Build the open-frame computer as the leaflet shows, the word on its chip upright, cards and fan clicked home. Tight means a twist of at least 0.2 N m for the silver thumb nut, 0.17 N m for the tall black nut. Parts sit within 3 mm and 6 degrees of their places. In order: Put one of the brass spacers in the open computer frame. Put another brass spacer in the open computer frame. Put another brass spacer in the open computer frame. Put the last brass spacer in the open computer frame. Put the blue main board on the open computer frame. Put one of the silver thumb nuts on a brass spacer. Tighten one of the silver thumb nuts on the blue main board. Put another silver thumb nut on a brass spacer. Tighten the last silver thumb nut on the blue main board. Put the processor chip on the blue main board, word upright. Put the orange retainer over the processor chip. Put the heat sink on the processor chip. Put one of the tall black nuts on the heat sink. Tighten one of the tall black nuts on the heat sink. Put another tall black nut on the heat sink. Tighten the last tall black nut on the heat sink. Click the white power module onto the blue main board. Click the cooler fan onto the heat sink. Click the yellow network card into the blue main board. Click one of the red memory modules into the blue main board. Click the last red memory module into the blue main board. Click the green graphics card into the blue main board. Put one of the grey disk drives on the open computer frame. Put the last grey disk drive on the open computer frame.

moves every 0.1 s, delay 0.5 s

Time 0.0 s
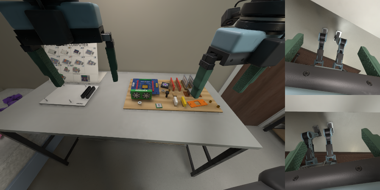C542 R544543296500600500599500516110e614514281 L466535298500600501599500517110e401503264

hold
B502501501
B506505503
B512510507
B518514510
B524519513
B529523516
B534527518
B538530521
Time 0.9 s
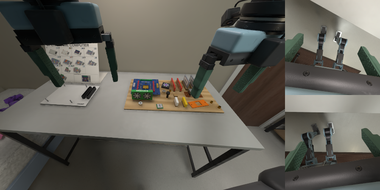C542 R544543296499600500599500516110e613514281 L466534298500600501599500517110e400503265

B541533523
B543535524
B545536525
B547537526
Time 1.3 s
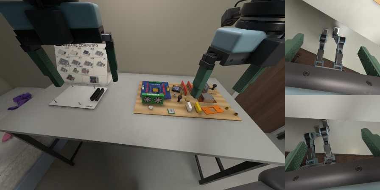C542 R544543296500600500599500516110e614514281 L466535298500600501599500517110e400503265

B548538526
B547538526
B546538525
B544536524
